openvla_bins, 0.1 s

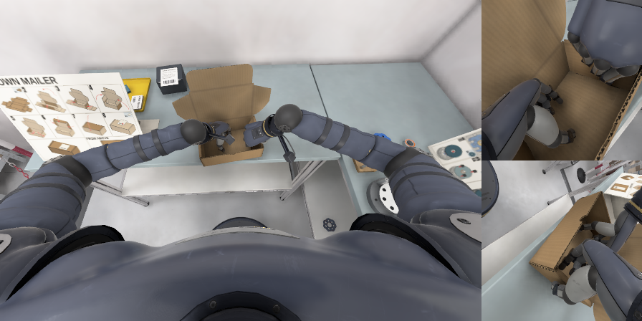R 64 -74 652, 18 -2 98, -95 25 17, 12, tips 15 28 123, 15 67 124, 6 44 72, -10 41 64, -21 39 58. L -60 -72 684, 13 48 87, -34 85 -41, 33, tips 15 -14 124, 15 -81 126, 6 -43 74, -10 -40 66, -21 -39 60. Base. Head -2 64. Camera 1450, 0 -44 -90

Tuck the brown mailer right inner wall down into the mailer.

129 128 128 128 127 129 0 128 129 128 128 126 128 128 128 128 128 128 128 128 129 127 128 128 128 128 128 128 126 128 128 128 128 128 128 128 128 128 128 128 128 128 128 128 128 128 128 128 128
